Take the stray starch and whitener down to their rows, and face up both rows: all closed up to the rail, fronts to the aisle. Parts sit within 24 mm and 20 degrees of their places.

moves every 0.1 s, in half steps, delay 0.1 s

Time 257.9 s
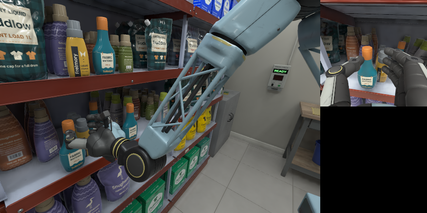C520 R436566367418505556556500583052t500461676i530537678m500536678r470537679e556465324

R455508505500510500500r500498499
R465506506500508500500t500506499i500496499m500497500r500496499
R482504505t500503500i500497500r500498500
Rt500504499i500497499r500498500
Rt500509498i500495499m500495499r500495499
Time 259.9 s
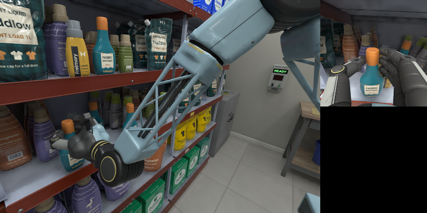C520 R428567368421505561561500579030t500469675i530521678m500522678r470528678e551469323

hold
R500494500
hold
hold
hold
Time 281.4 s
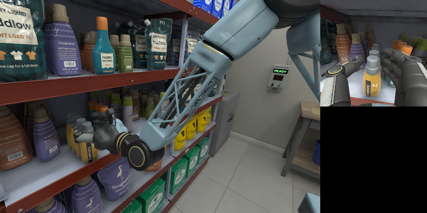C520 R438568379417505556556500583052t500461676i530535678m500536678r470538678e557466331

R513486493i500502500
R524472489
R539450483500504500500
R550434480500506500500
R556416482500506500500
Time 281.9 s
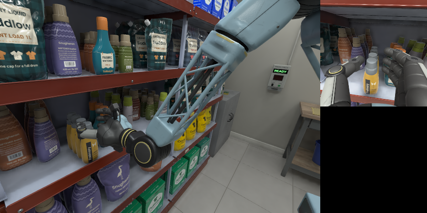C520 R445559376418505557558500582052t500461676i530536678m500537678r470537678e566459326

R560406487500506500500
R555400498500508500500
R544394505500508500500
R533392516
R526390525500504500500
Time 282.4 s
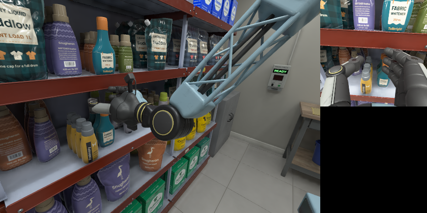C520 R458534376421505562562500579052t500461676i530536678m500537678r470537678e590446315

R521390532500504500500
R515388532
R510388535500504500500
R507392538
R500396540
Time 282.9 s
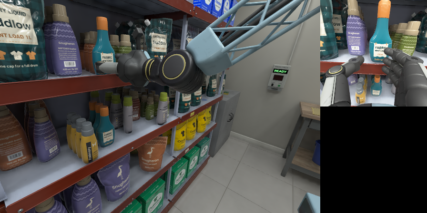C520 R461506384423505564564500577052t500461676i530536678m500537678r470537678e607440307

R496404541
R492424533
R490448524
R492474512
hold
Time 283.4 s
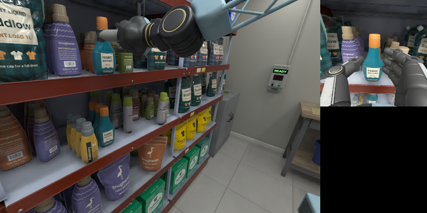C520 R459489392423505564564500577052t500461676i530537678m500537678r470537678e611440306

hold
hold
hold
hold
R499502502
hold
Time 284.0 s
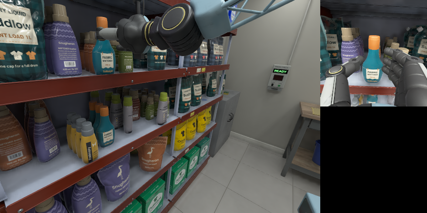C520 R459489392423505564564500577052t500461676i530537678m500537678r470537678e611440306

hold
hold
hold
R492490506
R483480514
R474472523
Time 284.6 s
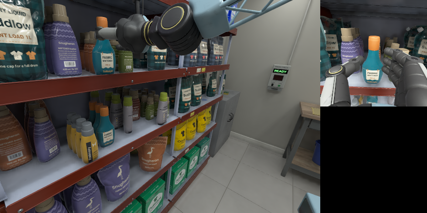C520 R458488393423505564564500577052t500461676i530537678m500537678r470537678e610440307

R471468527t500503500i500498500m500498500r500497500
R472472523i500499500m500499500r500499500
R478480516t500507498i500497499m500496499r500496499
R487490508t500502500i500497500m500497500r500498500
Rt500505499i500497500r500497500
